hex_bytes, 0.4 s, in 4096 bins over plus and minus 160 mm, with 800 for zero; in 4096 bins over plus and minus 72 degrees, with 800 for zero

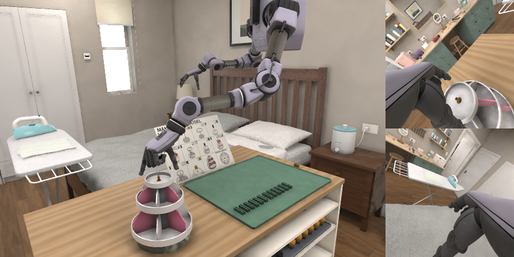R -27 199 1791, -19 98 -2, -98 -19 7, 96, tips 15 -12 123, 26 105 124, 5 106 125, -16 106 122, -40 102 103. L -123 355 798, 1 100 -4, 93 1 38, 71, tips 15 12 123, 26 -104 125, 5 -43 76, -11 -40 66, -27 -38 59. Base. Camera 603, -1 26 96, 100 4 0

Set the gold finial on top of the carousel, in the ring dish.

8008008008008008000008008008008008008008008008008008008008008008008208847918008008005EE7FF77B80F7F784480A800800800800800800800800800800800800
